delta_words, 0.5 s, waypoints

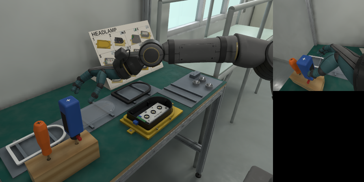R -144 287 467, -55 62 -56, -71 0 71, 63, tips 12 2 104, 20 77 105, 5 77 105. Base. Camera 507, 0 51 86, 100 -1 0

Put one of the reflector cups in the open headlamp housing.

R left 2 tipaway 0 open 1t500500500i500500500m500500500 B493481500
